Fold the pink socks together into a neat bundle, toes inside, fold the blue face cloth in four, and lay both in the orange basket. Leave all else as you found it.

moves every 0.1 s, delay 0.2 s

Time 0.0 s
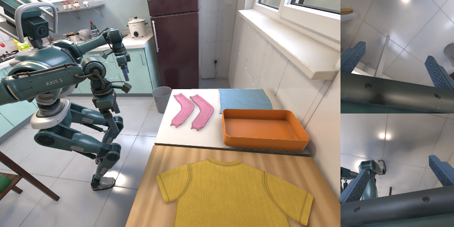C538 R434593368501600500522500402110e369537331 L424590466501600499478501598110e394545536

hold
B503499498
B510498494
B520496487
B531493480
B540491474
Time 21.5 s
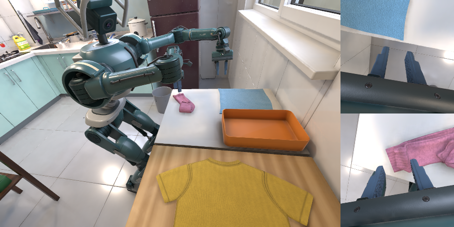C538 R497615456502600495541495409047e492553383 L565603464503598481403507523030e507556525

R500522497
R500522497
R500518499
R500512500
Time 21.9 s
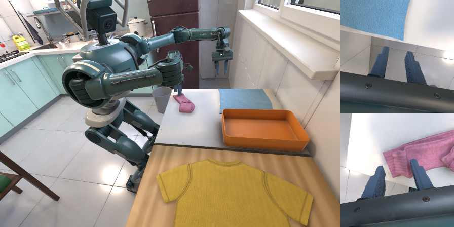C538 R497623455502600495540495409047e492557383 L565603464503598481403507523030e507556525

R500507500
hold
hold
R501503498500500500460
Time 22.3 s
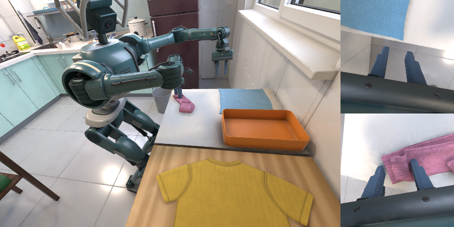C538 R497626454502600495540495409047e492559383 L565603464503598481403507523030e507556525

R502503495500500500460
R502503494501500501460
R502503495501500501464
R501503495
R501504495
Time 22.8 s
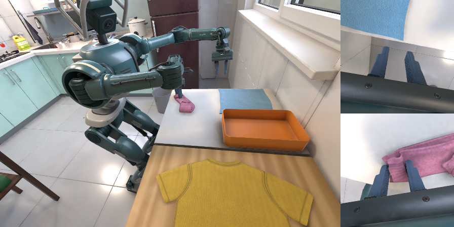C538 R498625453502600495540495409022e492559381 L565603464503598481403507523030e507556525

R502504494
R502504494
hold
hold
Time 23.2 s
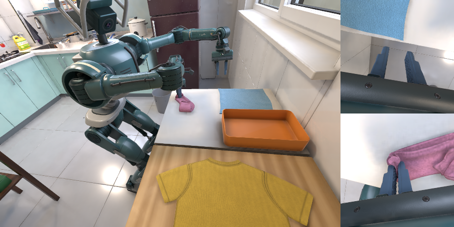C538 R499625451502600495540495409006e492559379 L565603465503598481403507523030e507556525

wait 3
R501500496501501501500
R501494493504502502500
R502485490507505503500
R503477487510507503500
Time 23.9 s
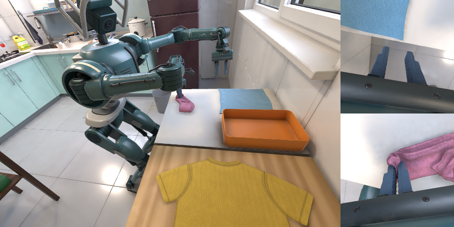C538 R500625449501600497539496408005e492559376 L565603465503598481403507523030e507556525

R505473482512510503500e493495458
R506474478514512504500e489495452
R507478474516514504500e485503449
R507484472516516503500e480510446
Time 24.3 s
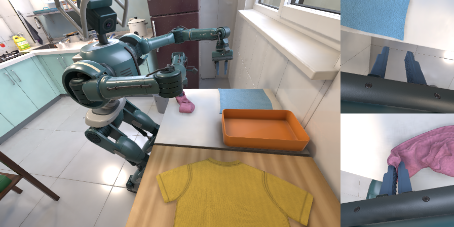C538 R501615443497599512528512405005e490557360 L565603464503598481403507523030e507556525

R507492470516517502500e476513449
R507500471515516501500e473516453
R507506475513514501500e474516461
R505511479511512500500
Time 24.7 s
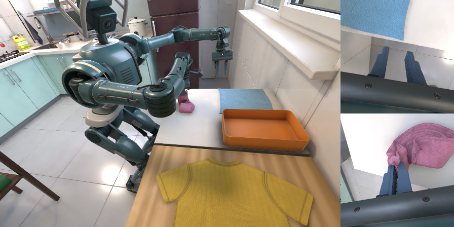C538 R505610431498594535506535407005e481562338 L565603464503598481403507523030e507556525

R504515483508510500500
R504515486506508499500
R503513490504505500500
R501509494503503500500
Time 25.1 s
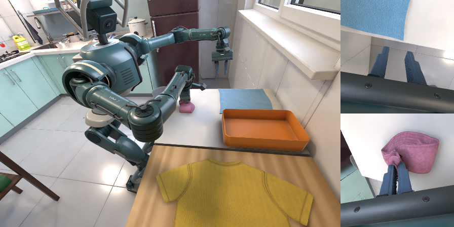C538 R507614423505587548491548413005e472568327 L565603464503598481403507523030e507556525

R500504498
R500502499500501500500
hold
hold
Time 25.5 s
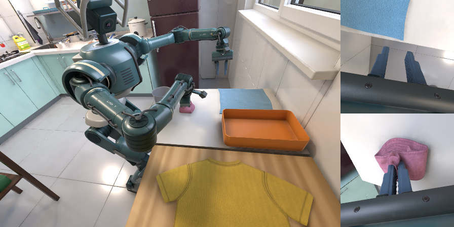C538 R508618420507586551487552415005e470570325 L565603464503598481403507523030e507556525

R500499498498500500519 L500500500500500500504
R499499495495500501500
R498499492491500502500
R498499489488500502500
R498497487486500502500
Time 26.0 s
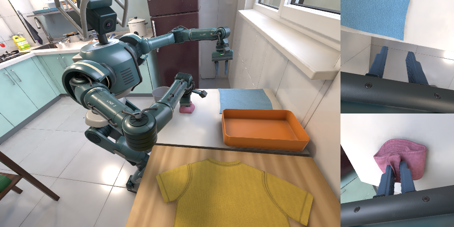C538 R508617419506588547487547413021e471568326 L565603464503598481403507523034e507556525

R498496486485500503500
R498491486485500503500
R499486487485499503500
R502480489486495502500
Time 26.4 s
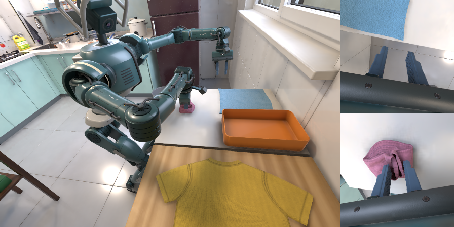C538 R507616414504596528486528405024e475561330 L565603464503598481403507523034e507556525

R507478491488490501500
R516482494492482499500e509484514
R523489496495475498500e508490513
R528495497498469498500e507496511
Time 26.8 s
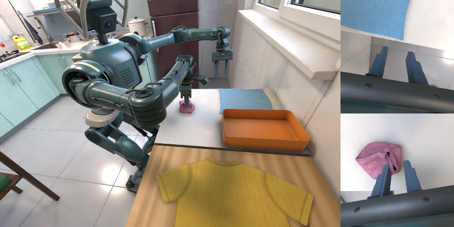C538 R509608409501600510495510401024e479553336 L565603465503598481403507523034e507556525

R531497497499467498500
R532497497500466498500 L501502498
R531498497499465497500 L501507496
R531498498499465497500 L501519489
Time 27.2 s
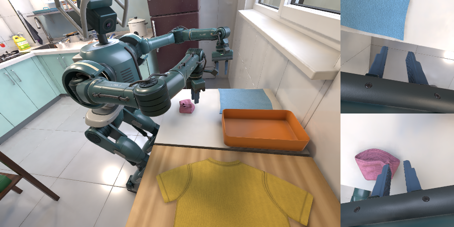C538 R521605408500600506539506408024e482553341 L565603464503598481403507523034e507556525

R532499498499466497500 L502528484
R534503497499467497500 L502530483
R536509497498469497500 L502523486
R537518497496473496500e511504526 L501513492
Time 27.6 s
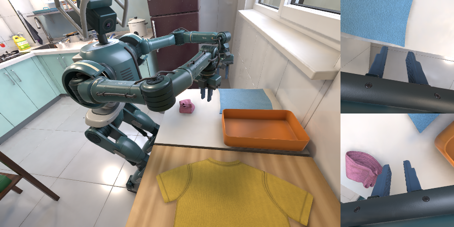C538 R534605408501600505578503437024e486555348 L566611459502598481403507523034e509560520

R538525497494477496500 Le501498498
R531523497495483496500
R522518498496489497500
R511510498
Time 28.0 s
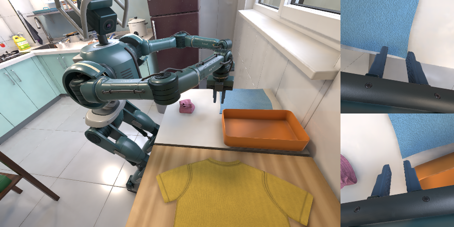C538 R550612407504600500595496470024e490557360 L566616457503598481403507523034e510561519

hold
R500500500500500499500
hold
R500501500500500500510 L500501500
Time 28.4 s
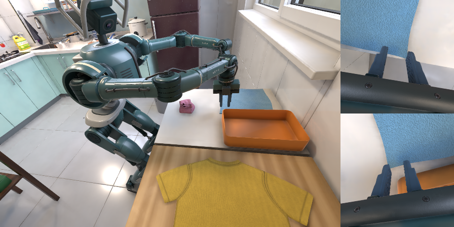C538 R554616407506600498597494476024e490559362 L566616457503598481403507523034e510561519

R499507502 L499508499
R498514504 L499515498
R497520505500501501500 L499520498501501501500
R498521504 L499521499
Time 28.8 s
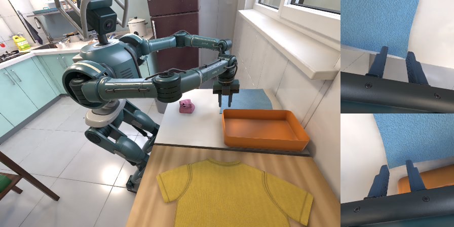C538 R553618407506600498597494476034e490560362 L566618456503598481403507523034e510562519

R499517502 L499518499
R499512501 L499513500
L500507500
R500505500 L500508500
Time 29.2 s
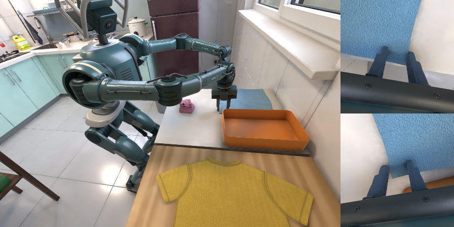C538 R553625408506600498597494475034e490564364 L566625456502598482403506524034e510565518

hold
hold
R500504500501500501490 L501507500500500500490
R501504500501500501490 L502506499500500500490
R502504499500500501490 L502505499500500500490
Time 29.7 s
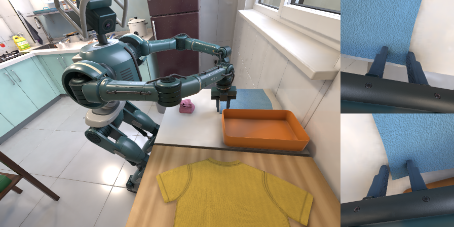C538 R553625408506600498597493475034e490564363 L566625456502598482403506524034e510565517

R502503499500500501490 L503504500500500500490
R502503499500500501490 L503503500499500500490
R501503500500500501492 L503503500500500500492
R501503500500500501493 L502503500500500500493
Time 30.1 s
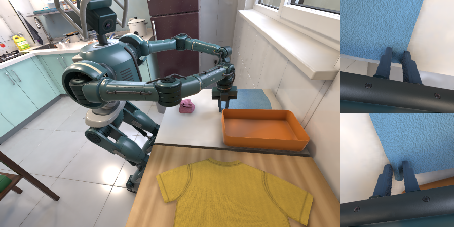C538 R554625408507600499597493475014e491564364 L567625455502598482403506524015e510565516

L501503500500500500495
L500503501500500500495
L500503501
R500503499 L500502501
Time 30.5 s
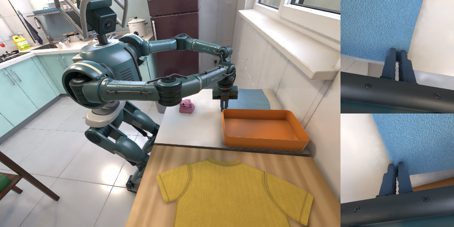C538 R554625408506600499597494475006e491564364 L567625455502598481403506524006e510565516

R499499499 L499499500
R497494498500499501500 L497494500
R491486498 L491487500500499500490
R484478498500498500500 L483480500500498500500
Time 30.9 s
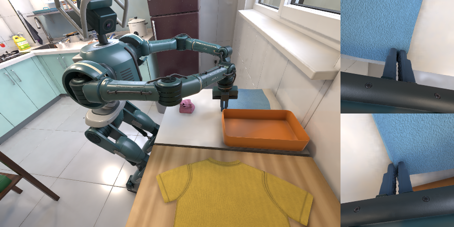C538 R554624408506600499597494476006e491564364 L566624455502598482403506524005e510564517

R475476500500498501500 L473477501501497501500
R468477502500498501500 L465477503
R462477506500498501500e492482478 L459477507500498501500
R458477508 L455477510500498501500
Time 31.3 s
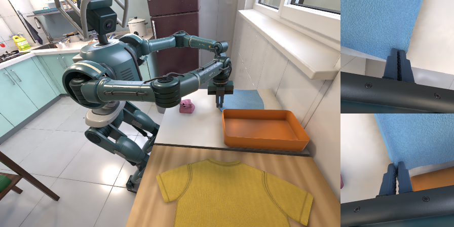C538 R544615408505600499597495478006e488559355 L556615455502598482402505521003e507560524

R456477510500499502500 L453477511
R458477510 L454477511501500502500
R463476509500499503500 L459476510501500503500
R469476507500500504500 L467476509501500503500
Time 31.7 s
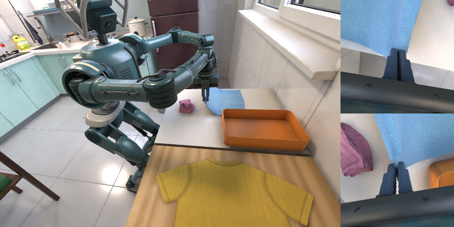C538 R526605411504600499598496480006e485553347 L537606459501598482402505520003e501557535

R479480505 L478480506501500503500
R489486503501500503500 L487485504501500503500
R495493501 L494493502
hold
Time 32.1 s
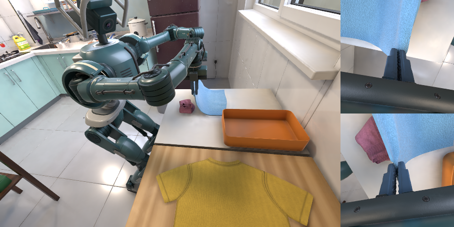C538 R517597413500600500598500480006e484549346 L527598461497598483402501520003e498554539

hold
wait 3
R506502498500500501500 L506502498500500501500
R512505497500500503500 L514504496501501503500
R521510494501501505500 L524509494502502505500
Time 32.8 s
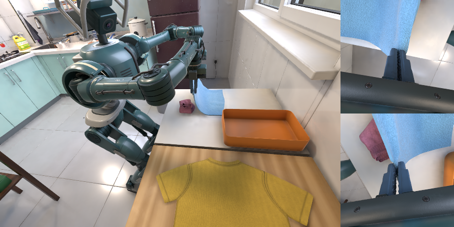C538 R517596413499600500598501480006e484549346 L526597461497598483402500520003e498554539

R528514493502501507500e506508511 L531514493502502507500
R532519492502501508500 L535519492502502508500
R532522492502501508500 L536523492502503508500
R530525492502501508500 L533525492502503508500
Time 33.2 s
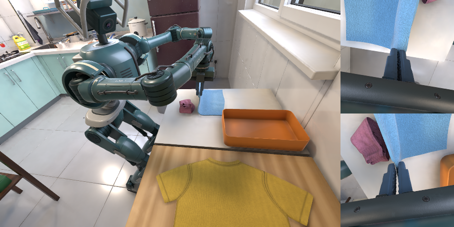C538 R526601411491600502597509479006e487553351 L537601458488598485403491522003e505556529

R527525493501501507500 L529525493502502507500
R521524495501501505500 L523524495502502506500
R516523496501501504500 L518523496501502504500
R513522497501500503500 L514521497501501503500
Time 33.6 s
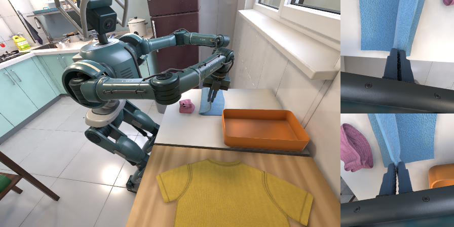C538 R538611409479598505595521478006e490559361 L550611456476596488405480525003e511560515

R510519498500500502500 L512519498501501502500
R507514498500500501500 L508514498501501502500
R505509498 L505510499
R503505499 L503505500
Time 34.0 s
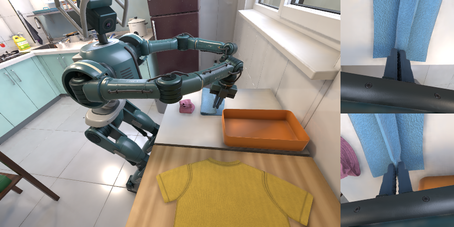C538 R543620408475597506594526478006e491564369 L556620454472595489407475527003e513564507

hold
hold
hold
R502501499500500501518 L502501500500500500521
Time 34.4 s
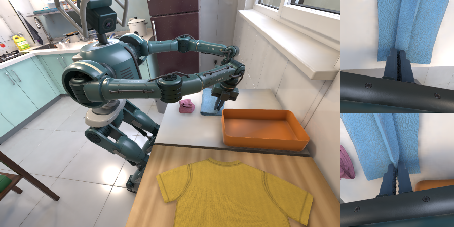C538 R544621407475597506594526478006e491564370 L557622454471595490407475527003e513565506

R504501499 L504501499
R506501499 L508501498
R508499498 L510499497
R509496498499500498500 L510495497500500498500
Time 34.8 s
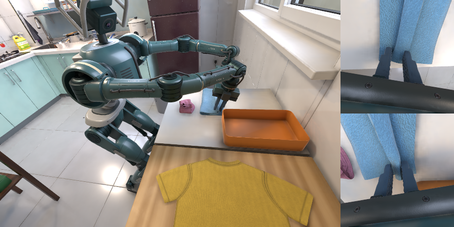C538 R546622407474596506594527478024e492565373 L559622454471595490407474527024e514565504

R509491498499500496500 L508491497499499496500
R505482498498500493500 L504481497498497492500
R499474497497500490500 L500473496498494489500
R486469493498500490500e492477452 L493474490500488489500
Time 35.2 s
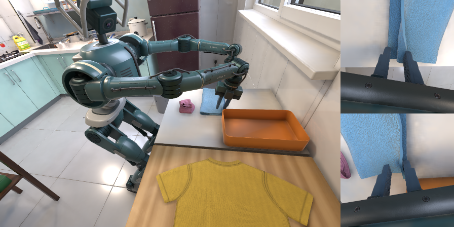C538 R549618406479598505595521478024e492562373 L562618453477597488405480526024e514563504

R474468488498500492500 L488481482502481492500e496484515
R461470482 L484490474504473495500
R451473478501500499500 L481496470506467497500
R444478475503499499500 L479499467506465498500
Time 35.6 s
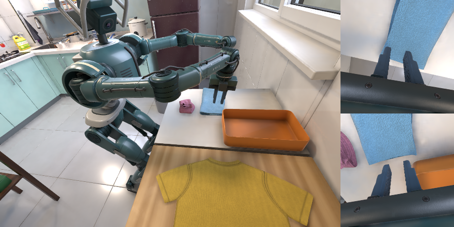C538 R539605401491600502597509477024e487553352 L558609446492599487400492500024e512556510

R442484474505498498500e462494443 L480499466506465498500
R441492473507496497500 L480499466506464499500
R440498472510495496500 L480499465506464499500
R441501472511494495500 L480499465506464498500
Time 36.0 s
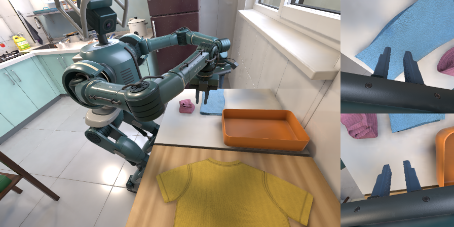C538 R516598390495600508598506481024e472551327 L550609432500600493413496451024e514553502

R445501475510494495500 L480501465507464498500
R457501481508495497500 L482506463506464498500
R471501487506497498500 L485512461506466498500
R485501493 L489514467505473499500
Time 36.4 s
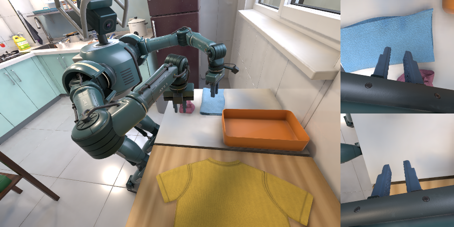C538 R495598379502598521599500489024e448556308 L542610416503600503449504414024e514551486

R495501497 L493511476503481499500
L497507488501490499500
L499503496
hold
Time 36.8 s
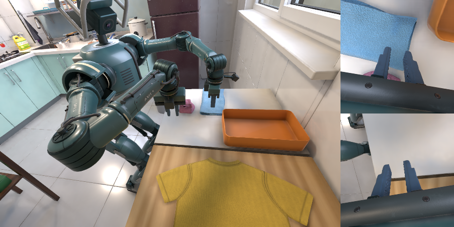C538 R491598377502597524600500490024e443557306 L539614406502600509476509403024e512553472

hold
L499508499500500500514
L498517497500501500500
L498524497500502500500
L498523497
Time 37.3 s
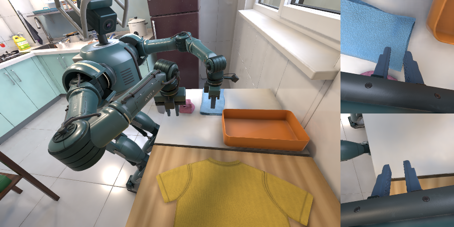C538 R491598377502597524600500490024e443557306 L538617405502600509477509403033e512555471

L498519498
L499513499
L500507500
hold
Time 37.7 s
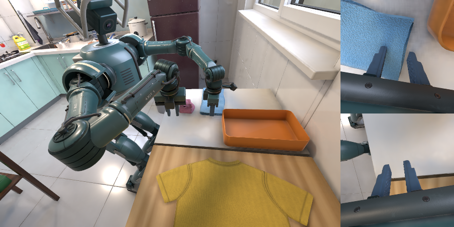C538 R491598377502597524600500490024e443557306 L538625404502600509475509404038e512559470

hold
L500504502500500501461
L501503504
L502503506
L501503505
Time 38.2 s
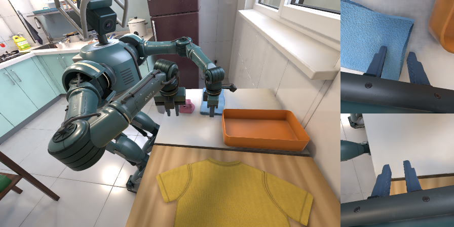C538 R491598377502597524600500490024e443557306 L538625405503600510475510404033e512559470

L501503504
L500503504
L501504503
hold
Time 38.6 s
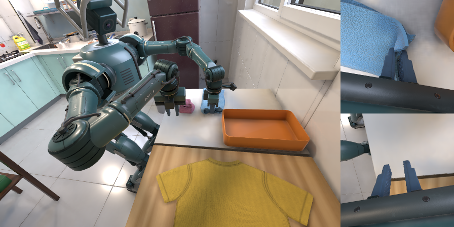C538 R491598377502597524600500490024e443557306 L539625407502600509475510404005e513559472

hold
R500500500500500500540 L501499504499500500500
R500500500500500500540 L502493507
R501500500500500500540 L504484512498500501500
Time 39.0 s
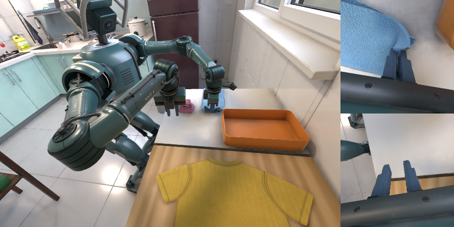C538 R491598377502597524600500490024e443557306 L539625407502600509475509404005e513558473

R500500500500500500540 L505475517497500501500
R500500500500500500540 L507471525495500502500
R500500500500500500540 L509471531493500503500
R500500500500500500540 L511475537490500503500
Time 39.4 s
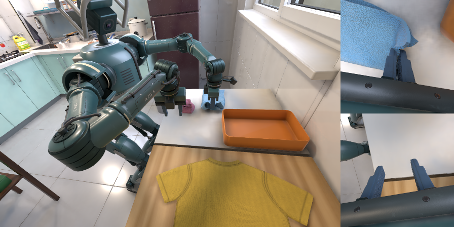C538 R491598377502597524600500490058e443557306 L540617413502600505474505403005e514554483

R500500501500500500539 L512480541488500503500
R502501505 L513490544488500504500
R505501511e511496504 L513500545487500505500e491506553
R509503523 L512509543488500504500e488511549
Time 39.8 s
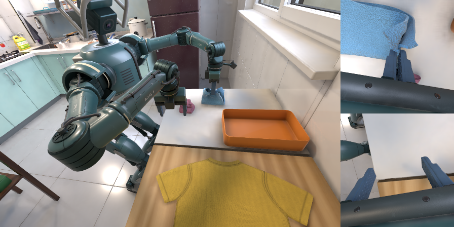C538 R491598377502597524600500490094e444557306 L545607429498599490474490404005e513553506

R514503534 L511514539489499503500
R517505543 L509517531491500503500
R519505548 L507517524493500503500
R520506550e545498533 L505517518494500502500
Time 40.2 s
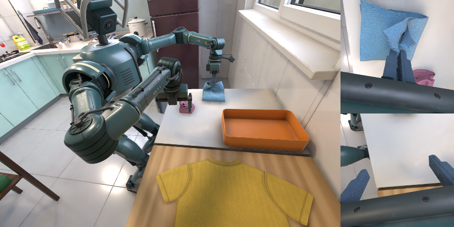C538 R495599388502597524600500490110e457556313 L549611446493596473476472407005e508558523

R520506549e542497537 L504516516495500501500
R519505547e537498538 L504512512496500501500
R517505544e531500536 L502508508497500501500
R514504534e522498529 L501504504
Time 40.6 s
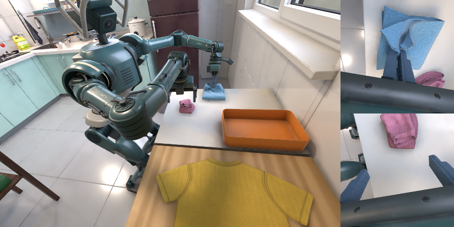C538 R503602409502597524600501490110e474555329 L551618454491594466476465410005e505562529

R509502522e513498519
R505500510e506499509
R502500503e502502503
hold
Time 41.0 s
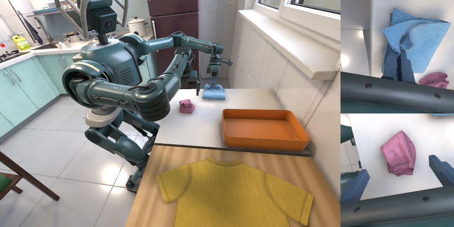C538 R507603422502597524600501490110e481555339 L551620456490593464476463410004e504563530

hold
hold
hold
L501500501500500500521
L501500503
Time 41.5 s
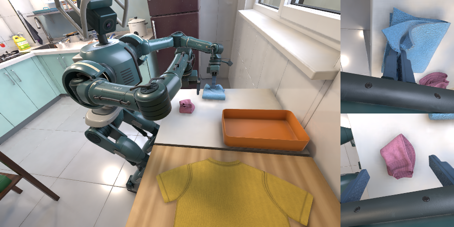C538 R508603422502597524600501490110e481555339 L551620456490593464476463410004e504563530

L502499507
L503499510
L503499511
R499501500 L503500512499500500500
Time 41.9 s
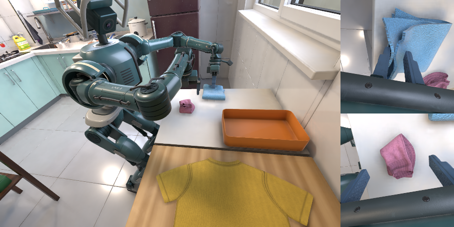C538 R508603422502597524600501490110e481555338 L552619458490593464476463410026e503563531

R498506497 L503499513496499500500
R496512495 L503497515491498500500
R495520494 L502495516483496500500
R494525495 L501495518475495500500
